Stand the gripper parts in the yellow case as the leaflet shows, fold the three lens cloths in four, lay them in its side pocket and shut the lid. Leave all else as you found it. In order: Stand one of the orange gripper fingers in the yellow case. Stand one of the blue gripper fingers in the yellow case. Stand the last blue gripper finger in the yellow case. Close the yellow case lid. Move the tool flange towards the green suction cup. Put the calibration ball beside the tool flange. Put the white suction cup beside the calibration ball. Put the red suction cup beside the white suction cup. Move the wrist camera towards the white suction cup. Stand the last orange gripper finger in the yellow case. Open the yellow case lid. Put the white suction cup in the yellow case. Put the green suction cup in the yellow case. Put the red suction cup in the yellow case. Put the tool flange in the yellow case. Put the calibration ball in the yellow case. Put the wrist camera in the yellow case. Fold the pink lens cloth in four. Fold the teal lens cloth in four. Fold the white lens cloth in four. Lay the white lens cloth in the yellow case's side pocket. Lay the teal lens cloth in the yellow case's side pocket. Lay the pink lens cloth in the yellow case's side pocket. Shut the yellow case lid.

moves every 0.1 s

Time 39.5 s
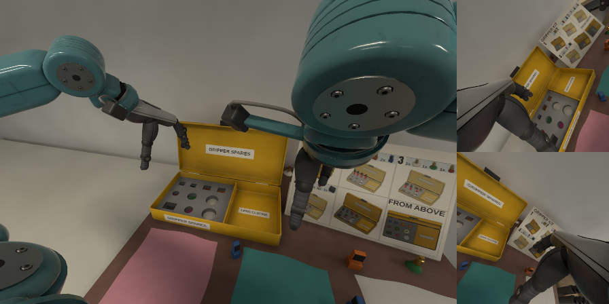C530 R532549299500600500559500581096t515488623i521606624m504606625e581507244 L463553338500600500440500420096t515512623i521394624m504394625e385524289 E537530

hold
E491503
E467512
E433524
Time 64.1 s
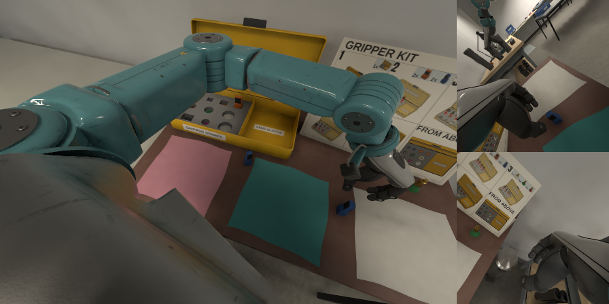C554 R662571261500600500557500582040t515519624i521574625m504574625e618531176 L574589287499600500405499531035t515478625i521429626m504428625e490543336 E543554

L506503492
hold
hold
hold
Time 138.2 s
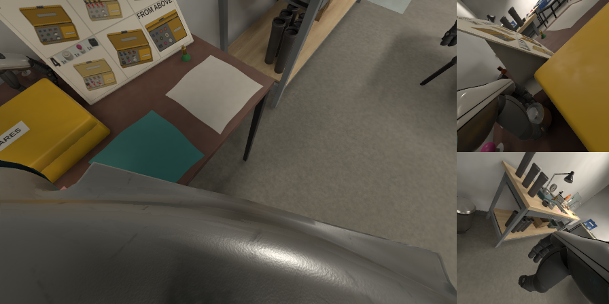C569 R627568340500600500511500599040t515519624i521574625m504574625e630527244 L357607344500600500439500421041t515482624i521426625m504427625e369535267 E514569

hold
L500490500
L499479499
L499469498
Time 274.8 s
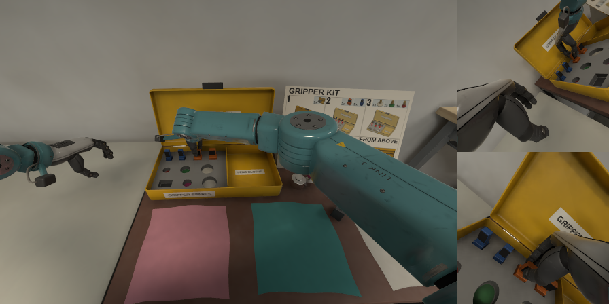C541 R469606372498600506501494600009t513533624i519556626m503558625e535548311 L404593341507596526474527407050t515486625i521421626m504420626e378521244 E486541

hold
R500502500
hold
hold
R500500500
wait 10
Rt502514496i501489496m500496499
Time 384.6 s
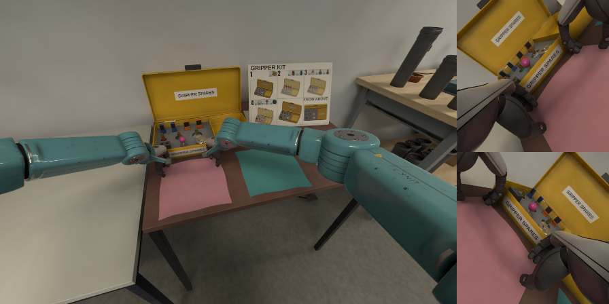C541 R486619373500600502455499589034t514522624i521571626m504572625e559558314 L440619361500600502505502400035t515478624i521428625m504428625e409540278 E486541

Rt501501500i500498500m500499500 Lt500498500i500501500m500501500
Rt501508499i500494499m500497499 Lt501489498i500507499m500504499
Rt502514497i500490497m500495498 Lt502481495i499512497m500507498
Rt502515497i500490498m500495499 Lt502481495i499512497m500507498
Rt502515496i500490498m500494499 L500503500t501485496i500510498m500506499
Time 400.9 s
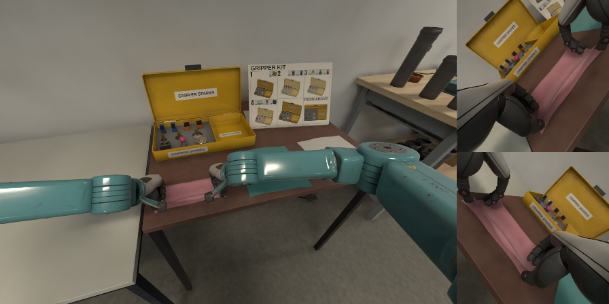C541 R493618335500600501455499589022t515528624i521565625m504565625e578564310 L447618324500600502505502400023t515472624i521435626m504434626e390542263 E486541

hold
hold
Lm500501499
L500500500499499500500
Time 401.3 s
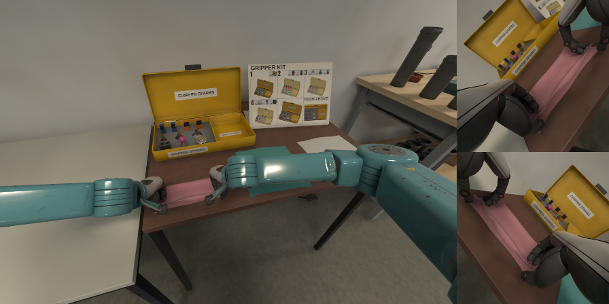C541 R493619335500600501455499589022t515528624i521565625m504565625e578564309 L447619324500600502505502400022t515472624i521435626m504435625e390543263 E486541

Rt500503500i500498500m500498500 Lt500498500i500502500m500503500
Rt500504500m500499500 L500500501500500500500t500497499i500503499m500501500
Rt501512497i500493498m500496499 Lt501489497i500508498m500503499
Rt500503500i500498500m500499500 Lt500499500i500501500m500501500
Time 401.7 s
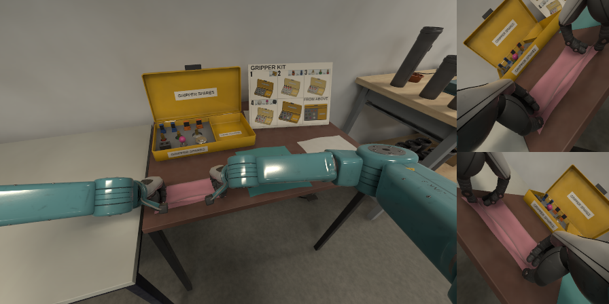C541 R493619335500600501455499589011t516536623i521561624m504563625e578564309 L447619324500600501505501400012t516465623i521440624m504437625e390543264 E486541

Rt501508498i500495499m500497499 Lt501494499i500504499m500503499
Rt499494502i500502501m500500501 Lt500504502i500497501m500500501
hold
Rt499494501
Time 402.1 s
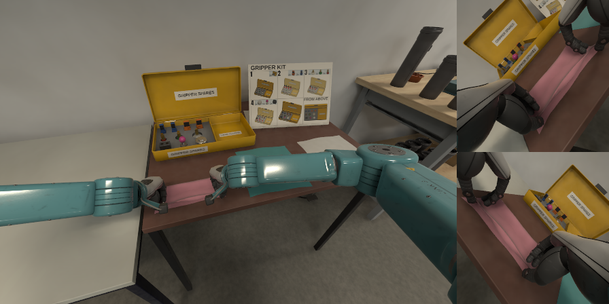C541 R493619335500600501455499589015t515532625i521562625m504562625e578564309 L447619324500600501505501400015t515468624i521438625m504438625e390543264 E486541

Rt500501500i500499500m500498500 Lt500499500i500502500m500502500
Rt501505499 Lt500495499
Rt500503500m500498500 Lt500498500i500501500m500502500
Lt500499500
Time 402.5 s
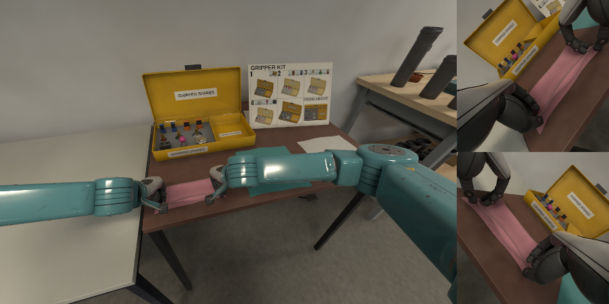C541 R493619335500600501455499589010t515535624i521560625m504560625e578564309 L447619324500600501505501400011t516466624i521440625m504440625e390543264 E486541

Rt501512496i500492498m500495498 Lt501488496i500508497m500504498
Rt503524490i499485494m500491496 Lt502476490i499516494m501508496
Rt504528486i499482492m500490495 Lt503473487i499518492m501510495
Rt503522489 Lt503478489m500507497
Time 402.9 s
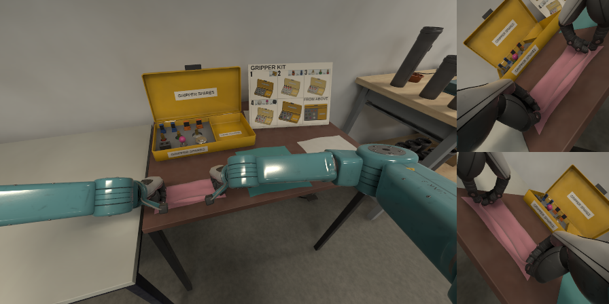C541 R493619335500600501455499589000t515544621i520556623m504553622e578564309 L447619324500600501505501400000t516457621i521445623m505447622e390543264 E486541

Rm501495498
Rt503521489i500484493 Li498516494
Lt503478489i498516493m500504499
Rt503522489i499483493m500494498 Li498517493
Lt503477489m501505499
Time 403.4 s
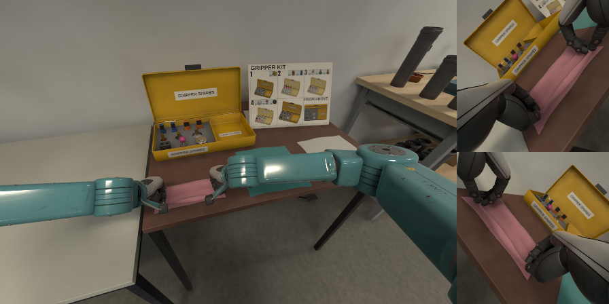C541 R493619335500600501455499589000t516545621i522555624m505553623e578564309 L447619324500600501505501400000t515457621i520444624m504448622e390543264 E486541

Li500518492m501505498
Rt503523489i498483492m500493497 Lt505476489i502519492
Lt503476488m500506497
Lm500507497
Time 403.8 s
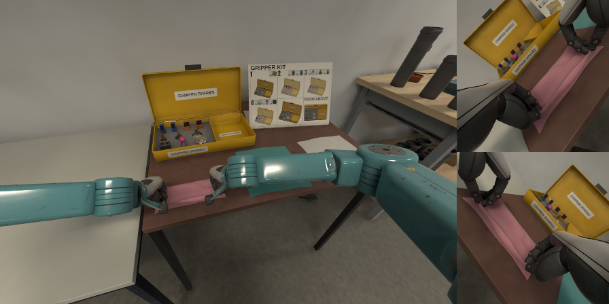C541 R493619335500600501455499589000t516546622i523555624m504553623e578564309 L447619324500600501505501400000t515455622i523446624m504448623e390543264 E486541

Rt503523488i497482492m501493497 Lt504477488i496518492
hold
Lt504476488m501507497
Rm501493497
Lt504475487
R500497501i497481492 L500496501i495518491m501508496
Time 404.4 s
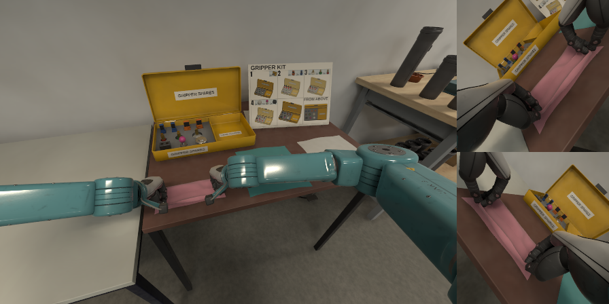C541 R493619335500600501455499589000t516545622i522555625m505552624e578564309 L447619324500600501505501400000t515455622i524447625m504449624e390543264 E486541

R499492504 L500491503
R498486507501500500500t503524487m500492496 L499486505
R497482508i493485493 L498483507501500500500
R497482510501500501500t502525487i492487493 L498482509
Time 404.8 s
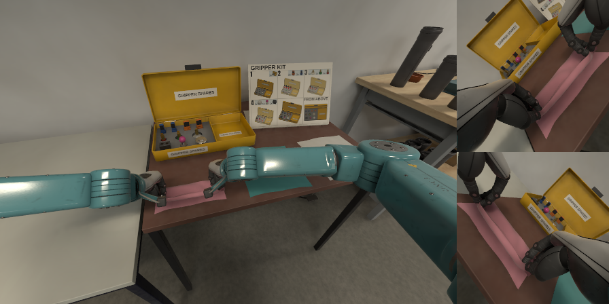C541 R492614337500600502455498589000t516545622i527551624m505553624e577562310 L447614326500600502505502400000t516455622i524447625m505449624e390540263 E486541

R497483512502500501500i492486493 L497482512501500500500
R496484515i494485492m500491496 L497484514502500500500e503489502
R496486516502500500500i496483492 L496486516503500501500
R495487517503500501500 L496488516503500501500
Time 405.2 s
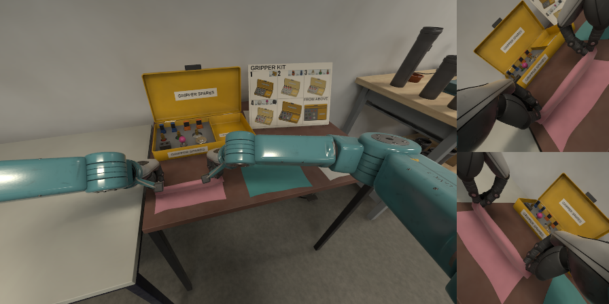C541 R491607344499600504455496589000t515546622i525552624m504553624e576559312 L445607332499600505505505400000t516455622i524447625m505449624e390536264 E486541

R495489517503500501500i494484492 L496488517503500501500
R496492518503500501500 L495491518503500501500
R496495519503500501500e495494503 L495495520503500501500
R495497520504500501500 L495498520503500500500
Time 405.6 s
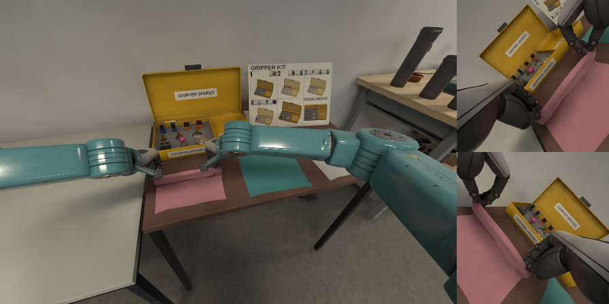C541 R489603351497600508455491589000t515546622i524552625m504553624e574557313 L443603340498600509505509401000t516455622i524447625m505449624e392535265 E486541

R494499521504500501500 L495500520504500500500
R495503520504500501500 L494503520504500501500e507502506
R495507519504501501500 L495506519504500502500
R496509518505500501500 L495508518505500501500
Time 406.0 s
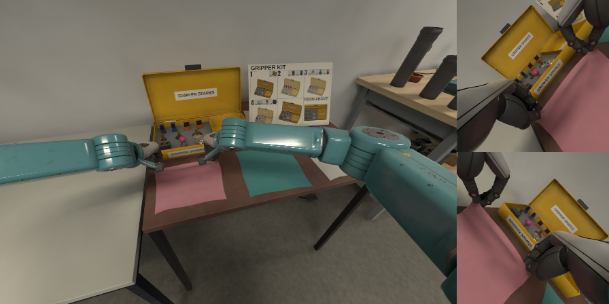C541 R486604360496599514455486588000t515546622i524552625m504553624e570557313 L441604348497599514505514401000t516455622i524447625m505449624e395536268 E486541

R496511517505500501500 L495511517505500501500
R496512517505500502500 L495512517505500501500
R496512517505500502500 L496512517505500501500
R496513516505500501500 L496513516505500501500
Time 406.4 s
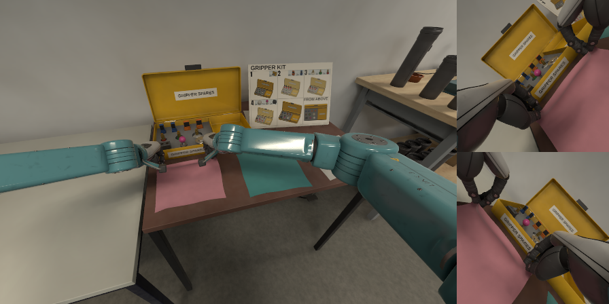C541 R484609368494598520456479587000t515546622i524552625m504553624e567561313 L439609356495598520504520402000t516455622i524447625m505449624e397541270 E486541

R496514515504500501500 L496514515505500501500
R496514513504500501500 L496514513504500501500
R497514511504500501500 L497513512504500501500
R498512507 L498512508
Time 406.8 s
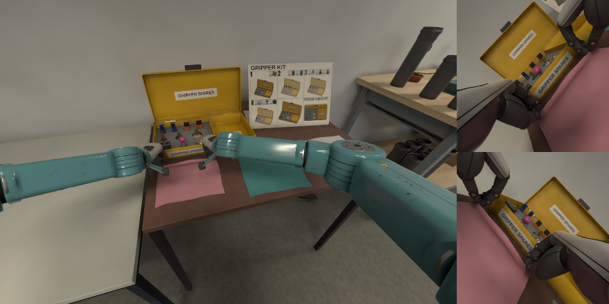C541 R482615374493596526456474586000t515546622i524552625m504553624e564564312 L437615362494596526504526404000t516455622i524447625m505449624e400547271 E486541

R499510504 L500510503
R500506501 L500506501
hold
hold
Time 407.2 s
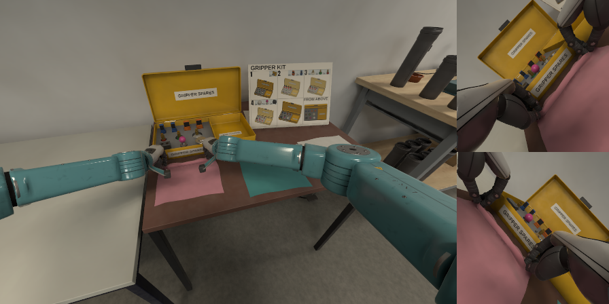C541 R482618375493596527456473586000t515546622i524552624m504553624e563566311 L437618363494596527504527404000t516455622i524447625m505449624e401550272 E486541

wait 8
R500500500t504523488 L500500499t503476488i495517492m500507497
R500499499t503512494i496491495m500497498 L500499499t502487493i496510495m499501498e500496501
Rt501495500i498503499m500506500 L499499499t500504500i497497499m499493501
R501499499t501485503i498511501m500510501 L500499498t500514502i498490501m499488502
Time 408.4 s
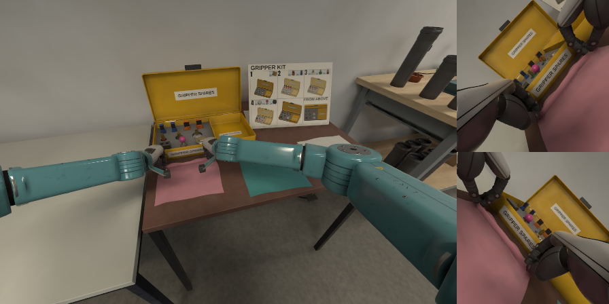C541 R482617374493596527456473586000t513545622i522554624m504555624e563566311 L437617363494596527504527404000t515456622i522446624m504446623e401549272 E486541

R501499499t502483503i498511501m501509501 L500499498500500501500t501515503i498490501m500489502
R500498498 L500498499m500494501
R500499499t500496500i500502500m500502500e501496501 Lt500504500i500498500
hold
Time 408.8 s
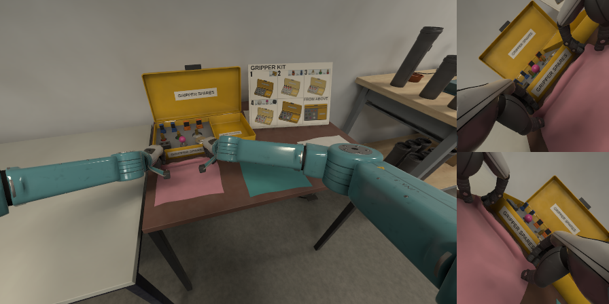C541 R482617374493596527456473586019t515529624i521564625m504564625e564565311 L437617362493596527504527404019t515470625i521436625m504436625e400548272 E486541

hold
hold
R500496498499500500500 L501495498499500499500
R501490496497500500500 L502490496497500499500
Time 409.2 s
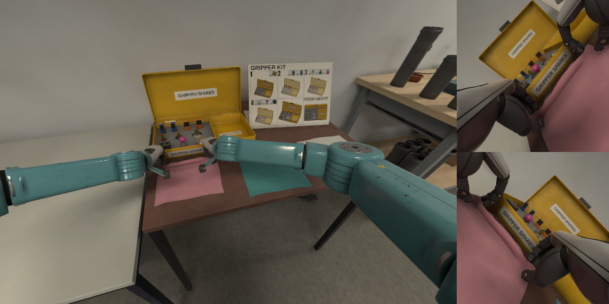C541 R482616373493596526456473586019t515530624i521563625m504564625e564565312 L437616362493596526504527404019t515470624i521437625m504436625e400548271 E486541

R502486494495500499500 L502486494495500499500
R502486491493500498500t500497500i500504500m500503500 L504487491493500498500t500503501i500496500m500497500
R503490487491500498500t500491500i500509500m500509500 L504491487491500497500t500509501i500491500m500491500
R504495484490500498500m500508500 L504495483490500497500t500508500m500492500
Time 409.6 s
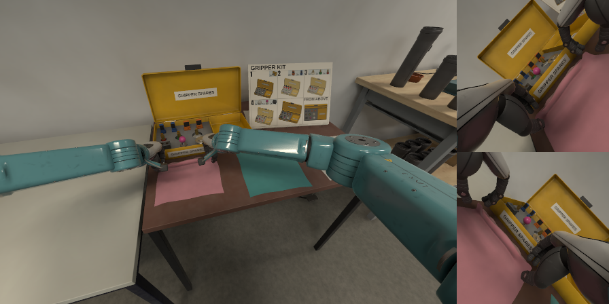C541 R484611369495598517456483588026t515527624i521568625m504567625e565561313 L439611357496598517505517402026t515473625i521433625m504432625e399542271 E486541

R504498484490500497500t500495500 L504498483490500497500
R504500485491500497500 L504499485491500498500e500489500
R503500488493500498500 L503499489492500498500
R502499492495500499500 L503499492495500499500
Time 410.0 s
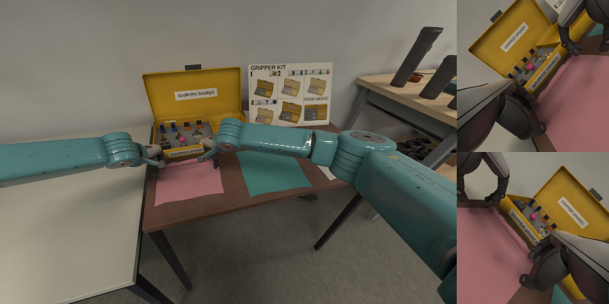C541 R485611363498600504455495589036t515521624i521572625m504572625e566559313 L440611351500600504505504400036t515478624i521428625m504428626e398538271 E486541

R501499496497500499500 L501500496497500499500
L500500499
L500500500500500500500
hold
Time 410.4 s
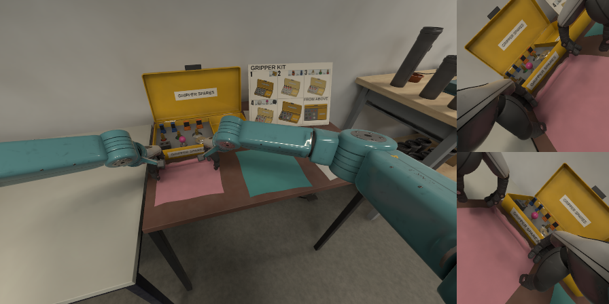C541 R486611361499600502455498589036t515521624i521572625m504572625e566558313 L441611350500600502505502400036t515479624i521428625m504428626e398538271 E486541

L500500500
hold
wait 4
R500506503t500497500i500502500m500502500 L499505503t500502500i500498500m500498500
R500511505t500496500i500504500m500504500 L498510507t500504500i500496500m500496500
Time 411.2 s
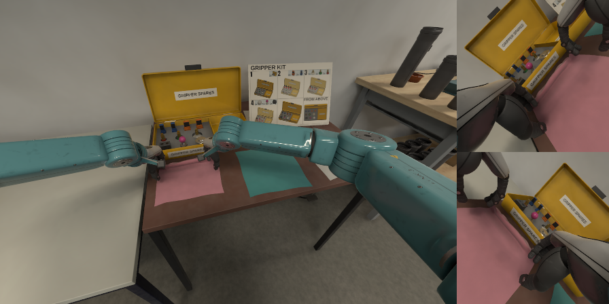C541 R486611362499600502455498589037t515521624i521573625m504573625e566559313 L441611350500600502505502400037t515479624i521427625m504427626e398538271 E486541

R500513507 L498513509
R500513506500499500500 L498514508
R500514504e497503500 L499514505
R500513502 L499513502
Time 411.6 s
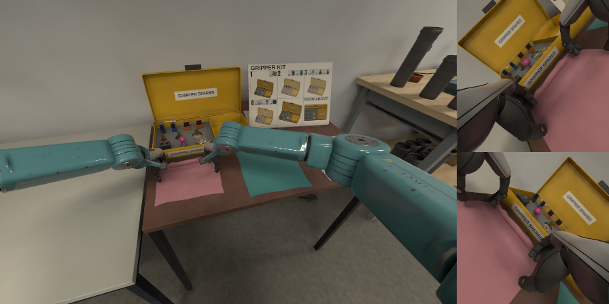C541 R486617364499600502454498589043t515518624i521576625m504576625e564561313 L440617353500600501505501400043t515482624i521424625m504424626e401542272 E486541

R499508500 L499508501
L500503500
R500500500
hold
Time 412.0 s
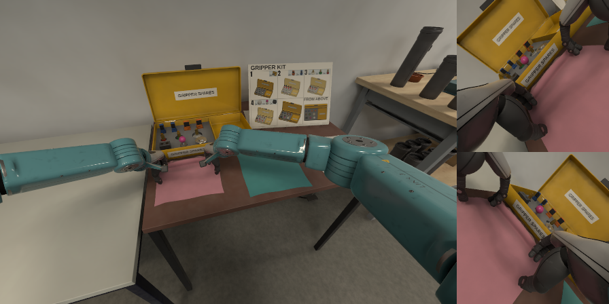C541 R486619364499600502454498589043t515518624i521576625m504576625e564561313 L440619353500600502505502400044t515482624i521424625m504424626e401543273 E486541

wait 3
R500501500 L500501500
R500502500 L500502500
L500503500
R500503500t500499501 L500504500
Rt500503500i500499500m500499500 Lt500497500i500502500m500501500
